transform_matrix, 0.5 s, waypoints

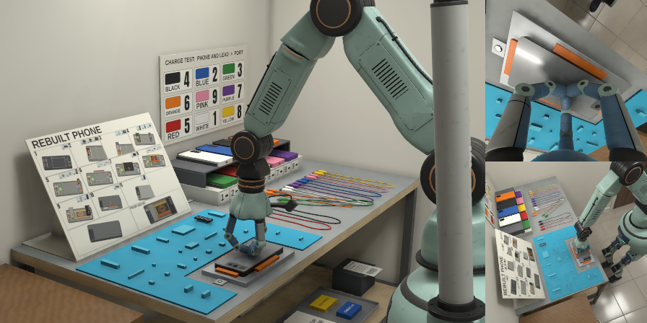R 414 25 27, 0 0 -100, 0 100 0, 0, tips 0 -7 134, 7 4 134, -7 4 134. Base. Camera -320 1192 614, 53 -81 -26, -84 -55 1
matrix: -1.000 0.003 0.002 0.414 0.003 1.000 -0.002 0.025 -0.002 -0.002 -1.000 0.027; gripper: 0.000; thumb: 0.000 -0.007 0.134; index: 0.007 0.004 0.134; middle: -0.007 0.004 0.134
base: 0.000 0.000 0.000

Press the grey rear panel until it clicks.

matrix: -1.000 0.003 -0.004 0.414 0.003 1.000 -0.012 0.025 0.004 -0.012 -1.000 0.019; thumb: 0.000 -0.003 0.132; index: 0.003 0.001 0.130; middle: -0.003 0.002 0.131
